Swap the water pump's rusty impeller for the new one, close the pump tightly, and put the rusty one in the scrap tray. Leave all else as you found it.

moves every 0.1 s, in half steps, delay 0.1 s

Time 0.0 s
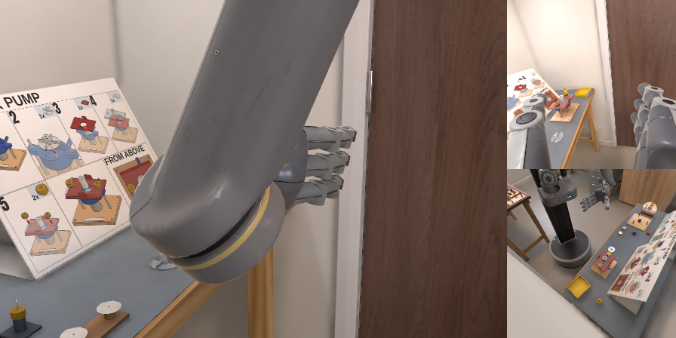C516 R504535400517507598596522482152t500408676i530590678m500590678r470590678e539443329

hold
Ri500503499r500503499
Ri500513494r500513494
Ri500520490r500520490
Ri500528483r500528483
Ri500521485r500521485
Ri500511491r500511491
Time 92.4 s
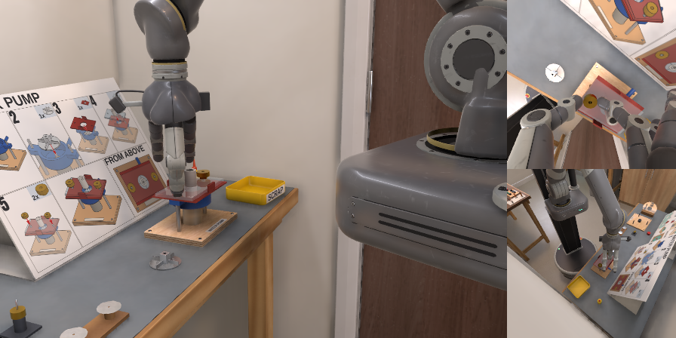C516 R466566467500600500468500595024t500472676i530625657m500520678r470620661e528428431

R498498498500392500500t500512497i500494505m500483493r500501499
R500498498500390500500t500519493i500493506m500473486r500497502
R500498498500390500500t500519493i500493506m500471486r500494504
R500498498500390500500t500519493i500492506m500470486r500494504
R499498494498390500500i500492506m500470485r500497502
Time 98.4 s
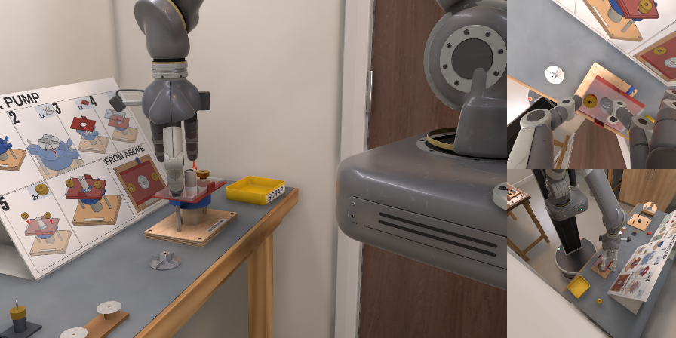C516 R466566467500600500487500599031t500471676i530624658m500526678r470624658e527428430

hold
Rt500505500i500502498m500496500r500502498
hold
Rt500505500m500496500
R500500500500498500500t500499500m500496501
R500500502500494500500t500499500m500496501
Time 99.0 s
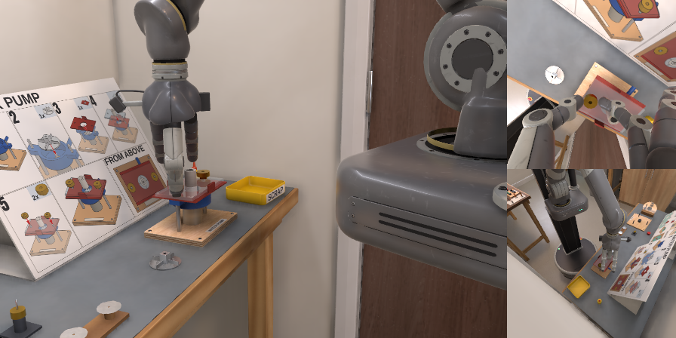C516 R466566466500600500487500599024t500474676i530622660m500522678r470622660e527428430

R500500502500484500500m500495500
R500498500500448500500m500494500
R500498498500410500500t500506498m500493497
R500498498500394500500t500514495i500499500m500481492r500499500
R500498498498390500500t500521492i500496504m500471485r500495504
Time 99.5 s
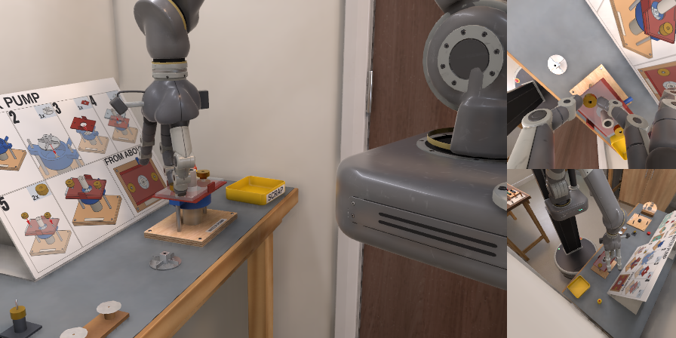C516 R465565467500600500450500587022t500473676i530622660m500519679r470622660e529428433

R500498498498388500500t500520492i500493506m500469484r500493506
R500498500500390500500i500493505r500494504
R499498494500390500500i500493505r500495503
R498498490500388500500t500516494i500493504r500496503e522508530
R501500492500390500500i500493504r500492505
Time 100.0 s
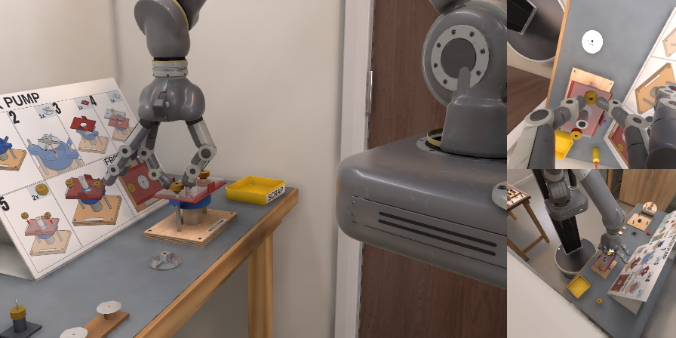C516 R465565467500600500400500500015t500478674i530612667m500517678r470611668e534430439

R509508497498400500500t500509497i500494504m500479490r500494504
R509508497498436498500t500510496i500493504m500478489r500498501
R510510498498476498500m500477488r500498501
Rt500510496i500497501
Ri500497501r500497502
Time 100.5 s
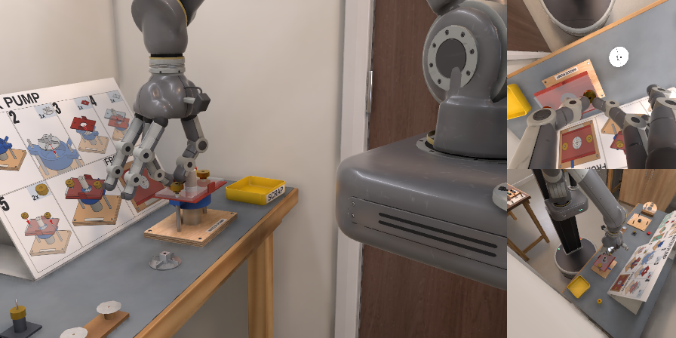C516 R464563466499600500425499434003t500485672i530601674m500511675r470605672e538431444

Ri500496502r500497502
Ri500495502r500498501
hold
hold
R510508500t500508497i500501499m500479490r500502498
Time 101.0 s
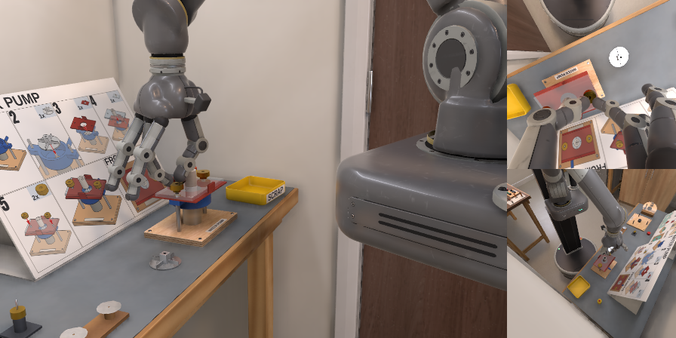C516 R464563466499600500425499434003t500485672i530595676m500512675r470601674e538431444

R510504500t500500499i500513494m500492496r500510493
R510498500t500489502i500520488m500509501r500520487
R510492500t500485504i500526482m500516503r500521485
R506484499500508498500t500486504i500516489m500518503r500513490
R500482500500520500500i500510492m500511502r500506495
R498486500500538500500i500504497m500504500
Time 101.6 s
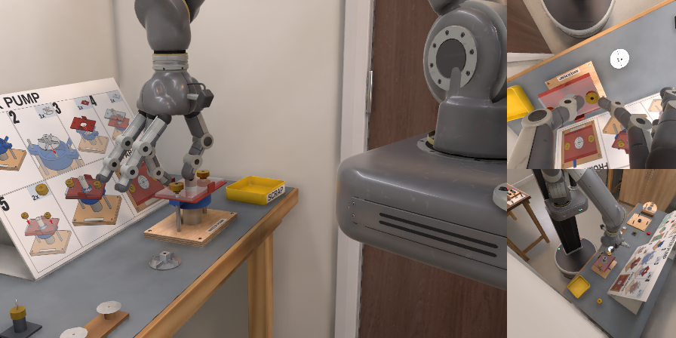C516 R466561466500600500422500437031t500472676i530622659m500527678r470623658e539429442

R500490500500556500500
R500492500500574500500t500499500m500499500
R500494500498586498500
R500496502498590500500
R500496502500592500500
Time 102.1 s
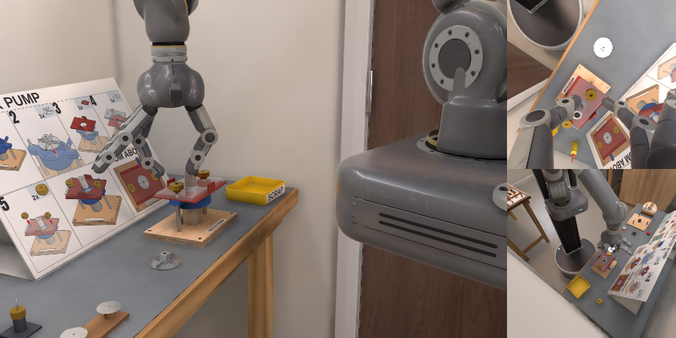C516 R465559466500600499400500498035t500470676i530625657m500528678r470625657e537427437

R502496500500594500500
R500496500500592500500
R500496500500592500500
R500496500500590500500
R502498500500584500500
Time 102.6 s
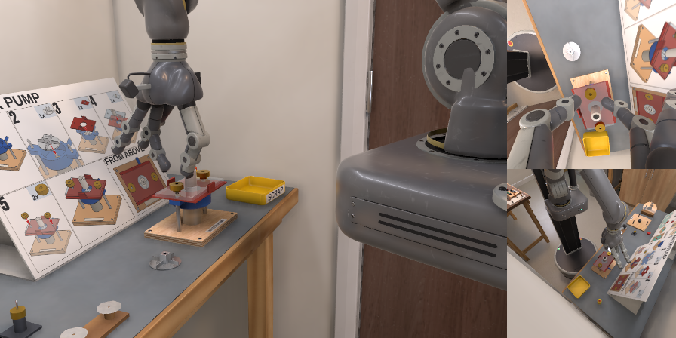C516 R465558467500600500429500571034t500470676i530625657m500528678r470625657e534426432

R502502500500576500500
R500508500500558500500
R500510500500538500500
R500510500500520500500
R500508500
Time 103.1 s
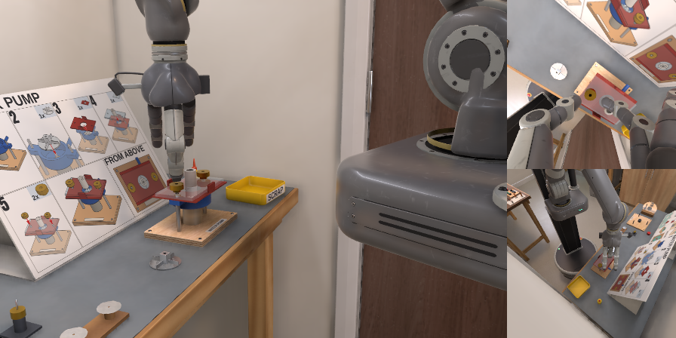C516 R466559467500600500485500599034t500470676i530625657m500528678r470625657e531426429

R500506500500500500500
hold
R500500500500500500500
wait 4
R502502500t500501500m500499500
R502504500500500498500
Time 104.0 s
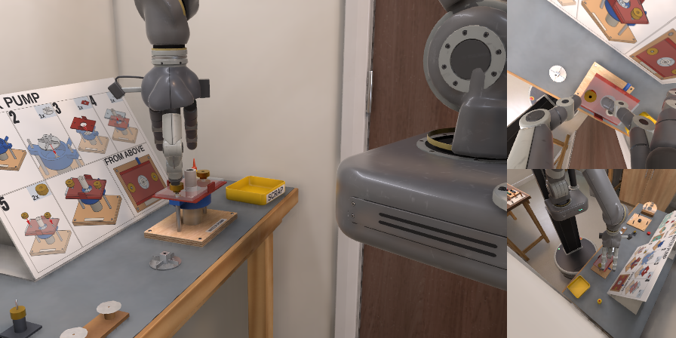C516 R465560467500600500488500599034t500470676i530625657m500528678r470625657e530426429

R500508500m500499500
R498512500t500501500
R500514500
R502514498
R502514498
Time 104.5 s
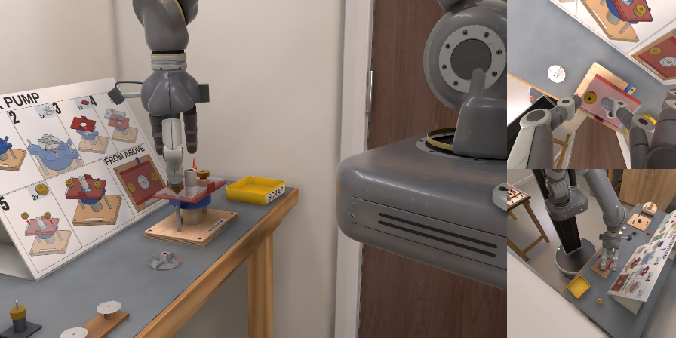C516 R466563467501600500488500599032t500471676i530625657m500527678r470625657e529428430

R500514500e498504510
R500510502e500504510
hold
R500502498
hold
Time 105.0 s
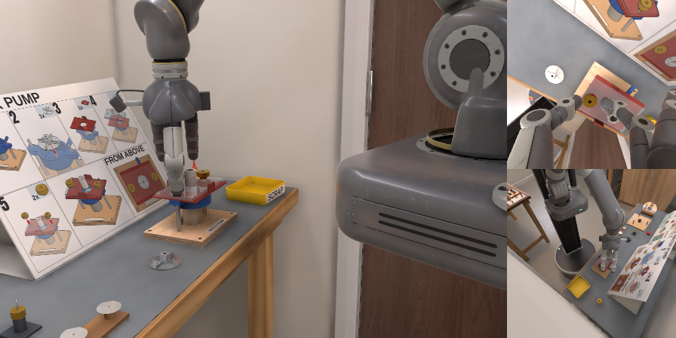C516 R466566467500600500488500599032t500471676i530625657m500527678r470625657e528429432

R500500500
hold
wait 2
R500500500500498500500t500506500m500495500
hold
Rm500495500
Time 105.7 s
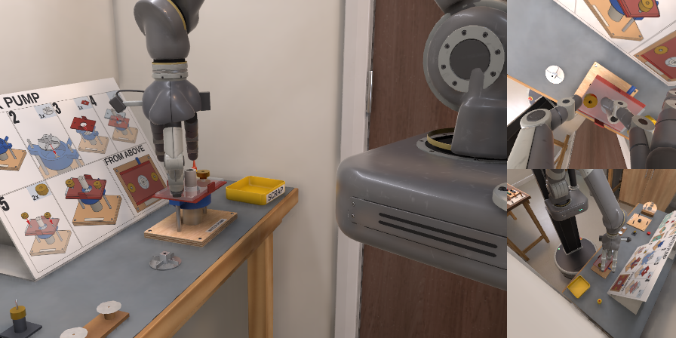C516 R466566467500600500487500599028t500473676i530625657m500525678r470625657e528429432

R500500500500498500500t500500499m500495500
R500500502500496500500t500499499m500495500
R500500502500486500500m500499500
R500500500500448500500t500510497i500498501m500490496r500498502
R500498500500410500500t500518494i500495504m500479491r500494505
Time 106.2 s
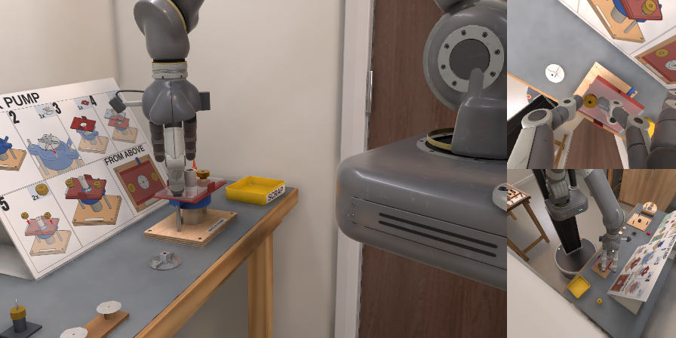C516 R466566467501600500476500597023t500473676i530625657m500520678r470625657e529429433

R500498500500392500500t500524491i500493506m500470485r500493506
R500498500500390500500t500521492i500492506r500492506
R500498500500390500500i500492506m500471486r500492506
R500498500500390500500i500492506r500492506
R497498493498390500500i500492505r500492505
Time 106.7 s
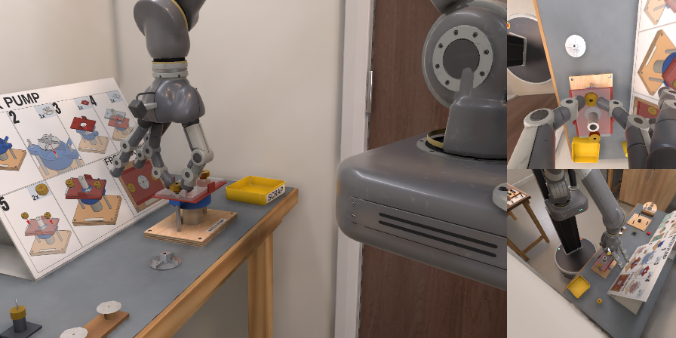C516 R466565468500600501405500531015t500480674i530614666m500518677r470614666e534430439

R498500490498392500500t500516494i500492505r500492505
R502502486498394498500t500512496i500492505m500475488r500492505e519510531
R507508491498398498500t500510496i500492505m500479490r500492505e517512533
R510508487496430497500t500510496i500493504m500477489r500494503
Ri500496502r500497501
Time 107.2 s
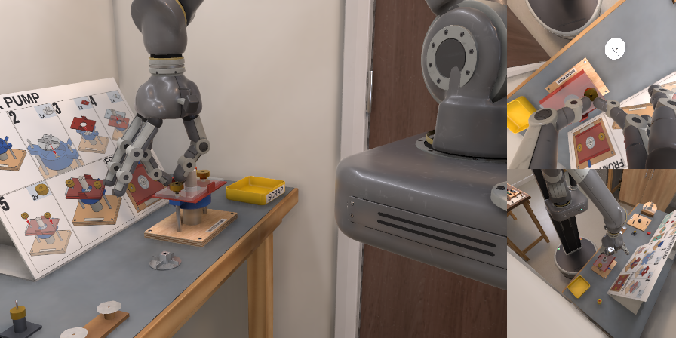C516 R464564468499600501417500444002t500487672i530603673m500513676r470603673e538431445

Rt500510495i500498501m500476488r500498501
R518508487497500495500t500511495i500498501r500496501
Ri500498501r500496502
Rr500496501
Ri500498500r500498501
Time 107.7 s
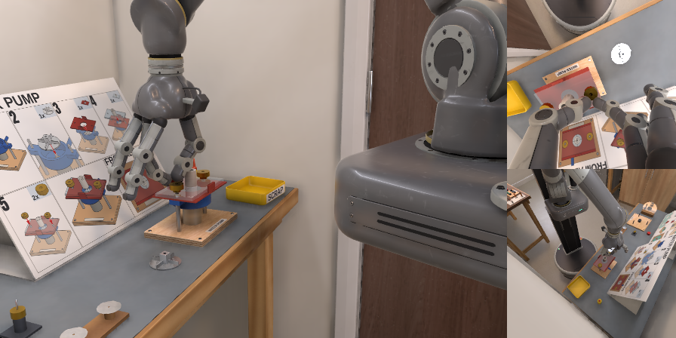C516 R463564468499600501425500434001t500487672i530598675m500512675r470596676e538432446

hold
Ri500498501
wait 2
R518506487t500506498i500505498m500483492r500506497
R518502487t500494501i500516491m500499498r500517491
R519498485t500484503i500522486m500513502r500522487
R517490484t500482504m500516503r500520487
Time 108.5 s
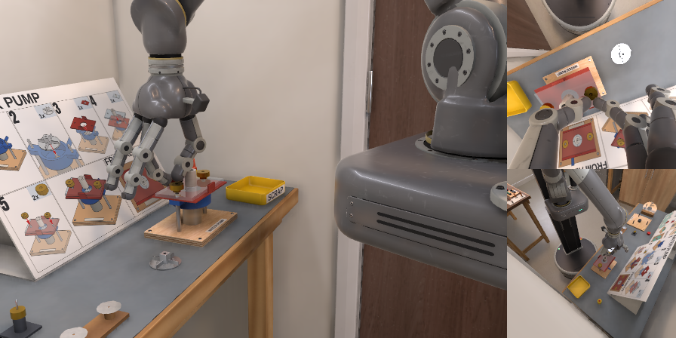C516 R464564468499600501425500434004t500486672i530605671m500514676r470605671e538432446

R509484495500506498500t500485503i500515488m500516503r500515488
R500484502500516500500t500493501i500510492m500507501
R498486500498534500500
R500488500498552500500m500499500
R500492500500570500500
